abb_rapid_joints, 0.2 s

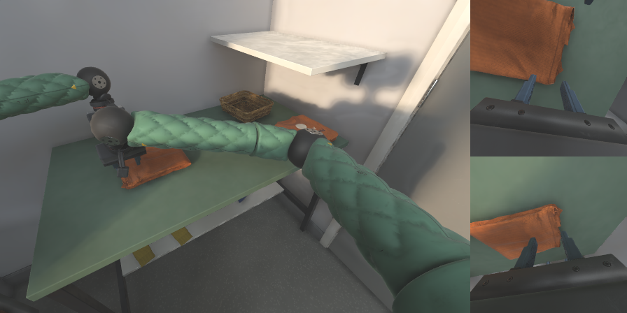R joints 77 -3 -80 104 -125 89 63, 594 373 94, 34 32 -88, -62 78 4, 47. L joints 102 68 -104 102 -76 92 -108, 711 466 93, -19 -9 -98, -62 78 4, 49. Torso joints 520. Base. Head 3 39. Camera 147 11 510, 77 4 -64, 5 -100 0
T_ROB_R: MoveAbsJ [76.9,-2.7,-79.7,103.8,-125.2,88.9,63.4], vmax, fine, tool0;
T_ROB_R: g_MoveTo 47.2;
T_ROB_L: MoveAbsJ [102.4,67.5,-103.8,102.3,-75.9,92.4,-107.5], vmax, fine, tool0;
T_ROB_L: g_MoveTo 48.9;
Set_torso [520.1];
Set_base [0.0,0.0,0.0];
Set_head [2.9,39.0];

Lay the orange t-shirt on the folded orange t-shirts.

T_ROB_R: MoveAbsJ [76.9,-0.9,-79.1,103.8,-123.6,88.8,61.8], vmax, fine, tool0;
T_ROB_L: MoveAbsJ [101.8,65.4,-103.4,101.2,-75.5,92.1,-106.6], vmax, fine, tool0;
T_ROB_L: g_MoveTo 49.9;
Set_base [-0.1,0.1,0.0];
